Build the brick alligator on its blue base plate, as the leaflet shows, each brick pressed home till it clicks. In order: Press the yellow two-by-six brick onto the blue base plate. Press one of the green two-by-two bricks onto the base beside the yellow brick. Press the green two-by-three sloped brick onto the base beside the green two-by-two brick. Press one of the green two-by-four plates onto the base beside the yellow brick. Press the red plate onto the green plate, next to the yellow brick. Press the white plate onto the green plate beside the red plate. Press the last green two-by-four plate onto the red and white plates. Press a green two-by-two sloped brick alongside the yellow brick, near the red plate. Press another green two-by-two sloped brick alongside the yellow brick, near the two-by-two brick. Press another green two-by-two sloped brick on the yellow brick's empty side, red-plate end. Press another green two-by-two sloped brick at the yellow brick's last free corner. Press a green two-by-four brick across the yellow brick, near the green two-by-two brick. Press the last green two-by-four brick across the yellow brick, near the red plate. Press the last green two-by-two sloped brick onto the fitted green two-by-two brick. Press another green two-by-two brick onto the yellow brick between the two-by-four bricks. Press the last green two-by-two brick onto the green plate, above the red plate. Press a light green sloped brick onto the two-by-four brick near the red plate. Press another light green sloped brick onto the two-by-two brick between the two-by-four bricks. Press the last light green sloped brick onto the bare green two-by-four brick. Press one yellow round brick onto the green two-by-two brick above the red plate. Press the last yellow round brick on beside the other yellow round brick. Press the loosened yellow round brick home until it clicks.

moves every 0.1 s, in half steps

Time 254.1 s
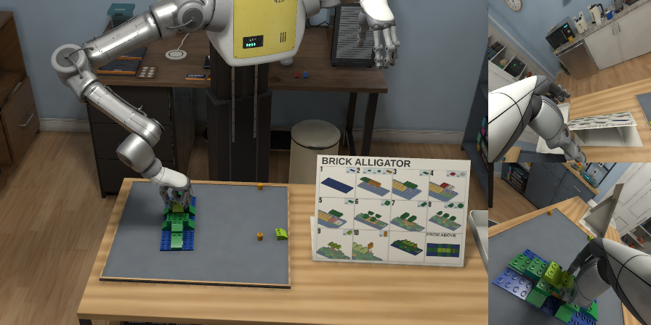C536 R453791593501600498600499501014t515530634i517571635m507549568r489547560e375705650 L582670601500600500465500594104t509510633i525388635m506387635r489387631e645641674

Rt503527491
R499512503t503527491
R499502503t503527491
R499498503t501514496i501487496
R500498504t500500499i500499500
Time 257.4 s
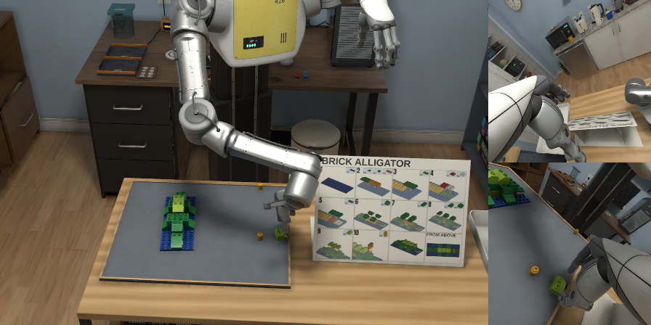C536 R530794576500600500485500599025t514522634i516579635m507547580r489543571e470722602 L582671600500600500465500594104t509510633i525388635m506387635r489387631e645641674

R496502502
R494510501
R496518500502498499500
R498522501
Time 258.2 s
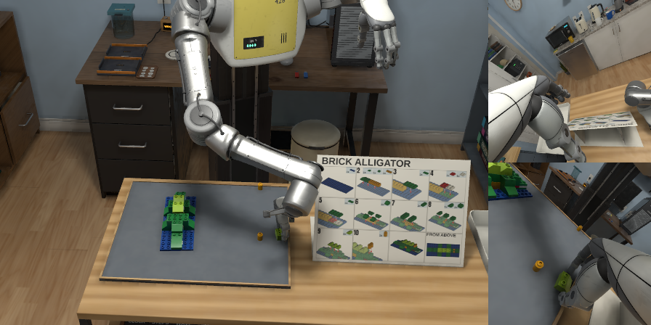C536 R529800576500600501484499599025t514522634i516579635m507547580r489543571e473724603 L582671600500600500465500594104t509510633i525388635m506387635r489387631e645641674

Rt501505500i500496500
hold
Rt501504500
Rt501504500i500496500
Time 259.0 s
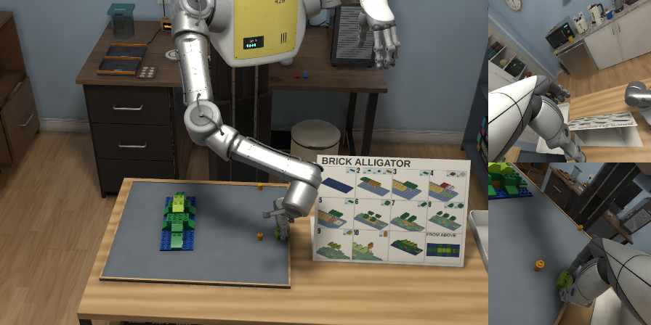C536 R529801576500600500484500599015t515529634i516574635m507547580r489543571e473724603 L582671600500600500465500594104t509510633i525388635m506387635r489387631e645641674

Rt502524492i504477492m500500496r500500497
R498496501t502526491i504474491r500500497
R498484501t502526491m500500497r500500497
R497468504500502500500t502526491i503474491m500500497r500500497
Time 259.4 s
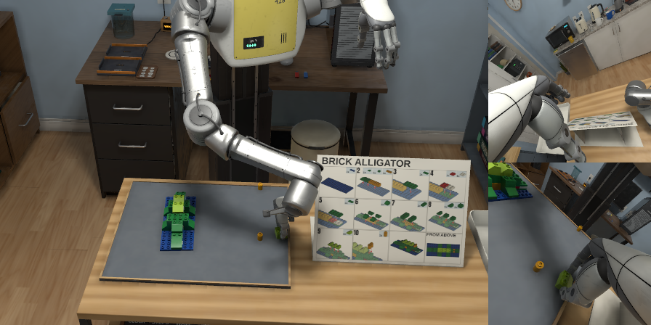C536 R529799576500600500485500599013t515531633i517572635m507547575r489544567e473724603 L582671600500600500465500594104t509510633i525388635m506387635r489387631e645641674

R491454504500506500500t502526491m500500497r500500497
R480448505500512500500t502526491m500500497r500501497e458480486
R452444507500528500500t502526491m500500497r500501497
R424444512500548500500t502526491m500500497r500501497
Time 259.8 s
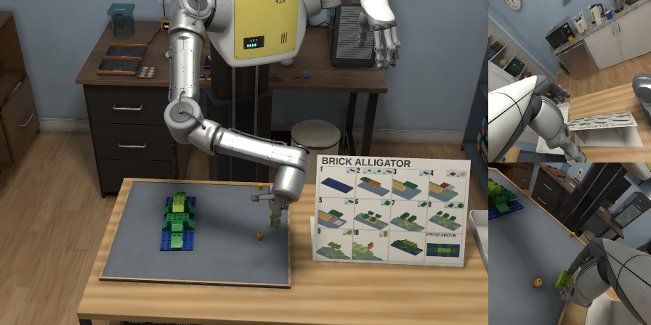C536 R522788577500600499500501600013t515531634i516572635m507547571r489545563e461721601 L582671600500600500465500594104t509510633i525388635m506387635r489387631e645641674

R396456514502564499500t502526491m500500497r500501497
R379472515501576497500t502526491m500501497
R373488516502580499500t502526491r500501499
R373496518502580499500t502526491r500501499
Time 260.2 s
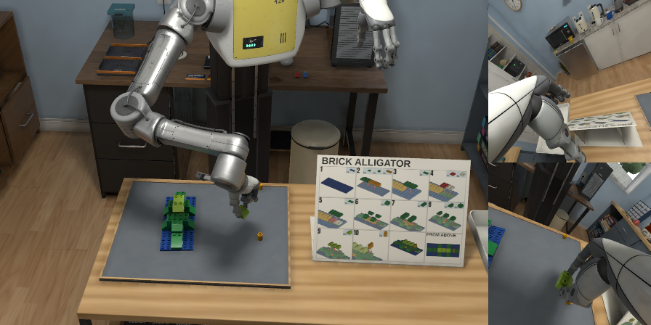C536 R500783579500600499547501588013t515531634i516572635m507548568r489546561e424721609 L581670600500600500465500594104t509510633i525388635m506387635r489387631e645641674

R376500519502580499500t502526491
R376500518502580499500t502526491e359468591
R377500516502580499500t502526491e371454596
R379500515501578497500t502526491e387446597
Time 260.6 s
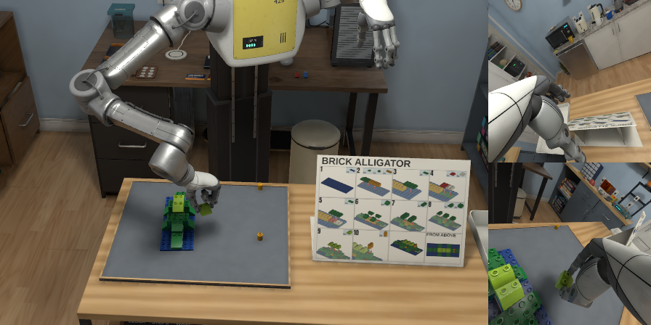C536 R473783583500600500589500546013t515531634i516572635m507548568r489546560e392714628 L581671600500600500465500594104t509510633i525388635m506387635r489387631e645641674

R392498515499570498500t502526491
R412498515500556500500t502526491
R445502510500536500500t502526491
R476504505500518500500t502526491
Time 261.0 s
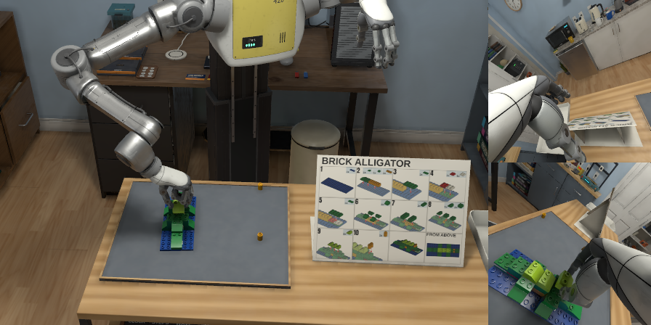C536 R453783585501600500600499504013t515531634i516572635m507548568r489546560e377703644 L581670601500600500465500594104t509510633i525388635m506387635r489387631e645641674

R492510502t502526491
R499516503t502526491
Rt502526491
R500502504t501526491
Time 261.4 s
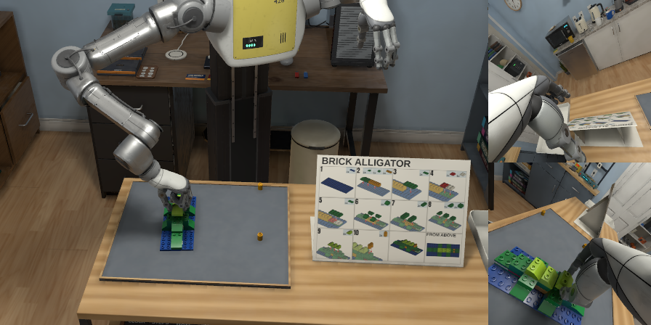C536 R453786585501600500600499502013t515531634i516572635m507548568r489546560e377704645 L581671600500600500465500594104t509510633i525388635m506387635r489387631e645641674

Rt501526491
Rt501526491
Rt501526491
R502500499498498501500t501526491
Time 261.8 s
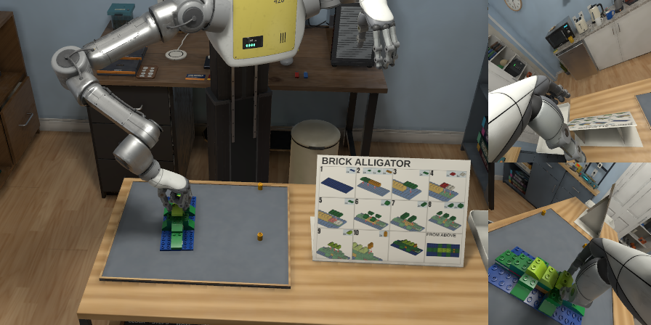C536 R453786585501600500600499503013t515531634i516572635m507548568r489546560e377704645 L581671600500600500465500594104t509510633i525388635m506387635r489387631e645641674

R501504497497498499500t501526491
R502506499497498499500t501526491
R501508502t501526491
R502506504t501526491
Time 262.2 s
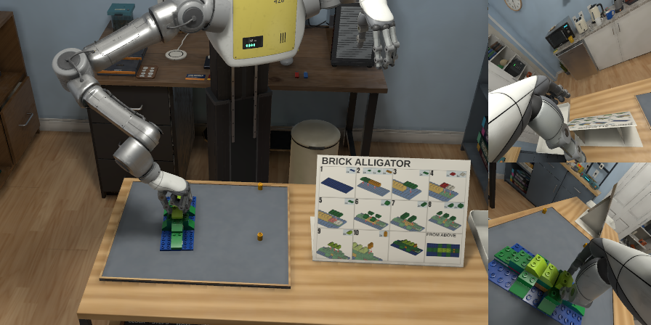C536 R453788584501600499600499504013t515531634i516572635m507548568r489546560e377705645 L581671600500600500465500594104t509510633i525388635m506387635r489387631e645641674

R502506504t501526491
R501506502t501526491
R501506502t501526491
Rt501526491
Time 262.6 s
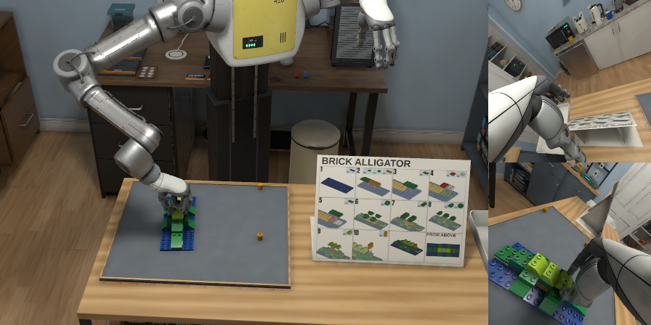C536 R453789584501600499600499504013t515531634i516572635m507548568r489546560e378707645 L581670600500600500465500594104t509510633i525388635m506387635r489387631e645641674

R499502503t501526491
Rt501526491
Rt501526491
Rt501526491
R500498504t501526491
R498496505t501525491
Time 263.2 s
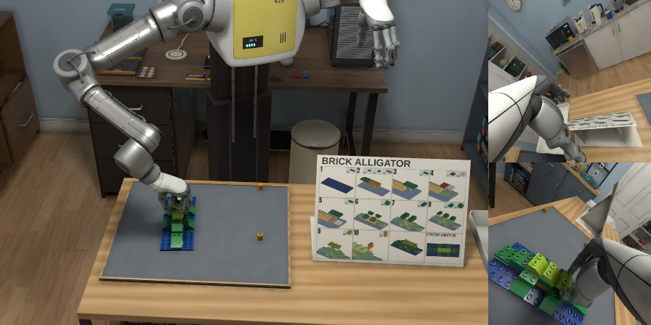C536 R453789584501600499600499504013t515531634i516572635m507548568r489546560e378706645 L581671600500600500465500594104t509510633i525388635m506387635r489387631e645641674

Rt501526491
R500498504t501526491
R502500504t500526491
R502504504t500526491
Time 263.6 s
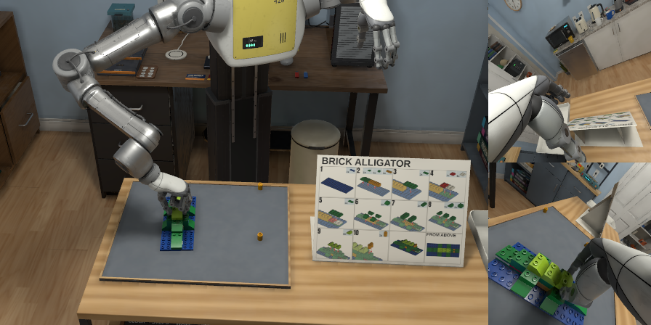C536 R453789585501600499600499504013t515531634i516572635m507548568r489546560e377706646 L581671600500600500465500594104t509510633i525388635m506387635r489387631e645641674

R501508502t500526491
R500514504t500526491
R500520504t500526491
R499520503t500526491
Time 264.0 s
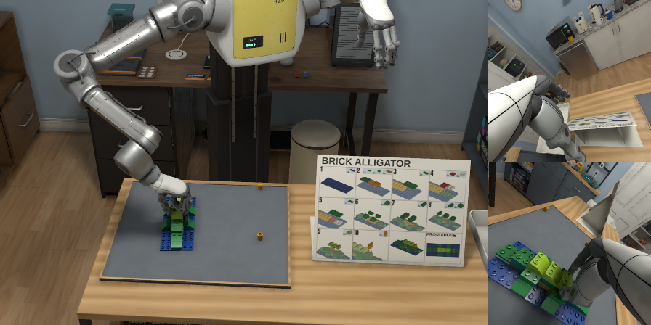C536 R453790585501600498600499504013t515531633i516572635m507548568r489546560e378707646 L581670601500600500465500594104t509510633i525388635m506387635r489387631e645641674

R500520504t502526491
Rt502526491
Rt502526491
Rt502526491
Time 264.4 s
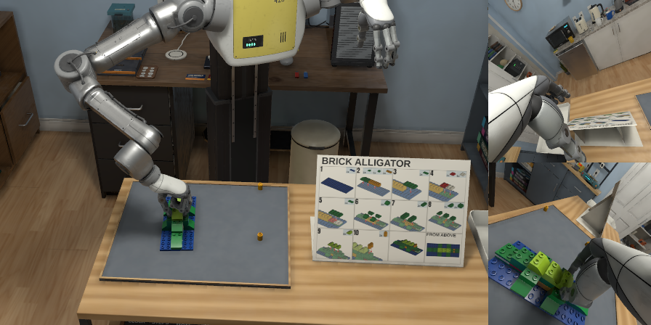C536 R453791585501600498600499504013t515531633i516572634m507548568r489546560e378708646 L582670601500600500465500594104t509510633i525388635m506387635r489387631e645641674

R500516504t502526491
R500506504t502526491
R500498504t501520494i503481494
R500498504t500507499i501493499
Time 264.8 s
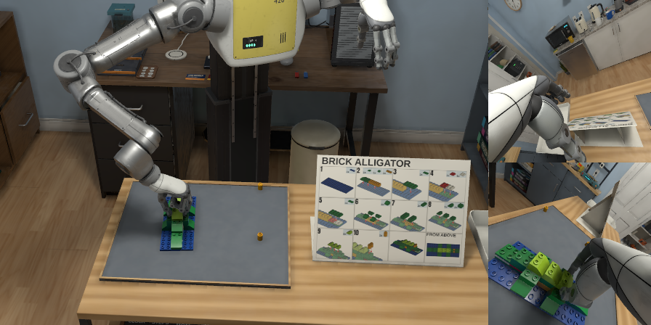C536 R453790585501600499600499504014t515530633i516572635m507548568r489546560e378707646 L582671600500600500465500594104t509510633i525388635m506387635r489387631e645641674

R500498504t500499500i500501500
hold
hold
Rt500499500i501500500
R501496502t500498500i500501500
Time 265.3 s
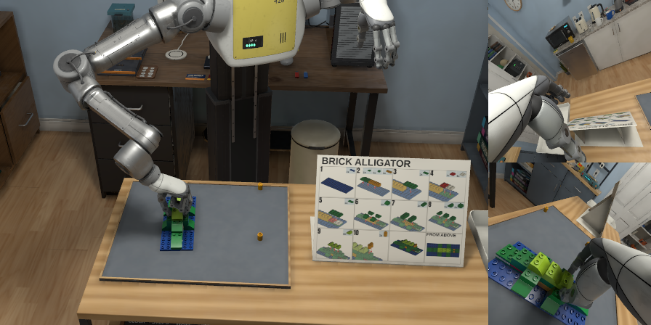C536 R453790585501600499600499504017t515529634i516574635m507548568r489546560e378707646 L581670600500600500465500594104t509510633i525388635m506387635r489387631e645641674

R501482502
R502468499
R501472488501502502500
R504484476t500498500m500499505r500498505
